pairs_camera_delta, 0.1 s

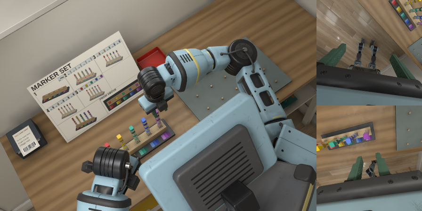R 5 18 1387, 12 45 89, 82 -55 17, 32. L -83 228 1096, 13 45 88, 44 -82 36, 110. Base. Camera 1481, -13 -46 -88

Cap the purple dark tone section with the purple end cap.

R: position x=+14 y=+14 z=-24 rotation rx=-0.1 ry=+0.2 rz=+0.0 | L: position x=+0 y=+0 z=+0
